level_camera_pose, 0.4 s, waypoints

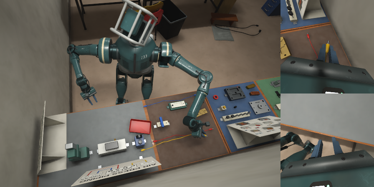R -317 1162 506, 30 86 -41, -79 -1 -61, 32. L 500 1057 231, 70 68 -24, -31 -1 -95, 11. Base. Camera 1223, 5 89 46, 100 -5 0
R421790376530586459421499439032 L625764308570568476469499405011 B500500500

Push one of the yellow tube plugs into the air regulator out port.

L620726306566564461450499414000
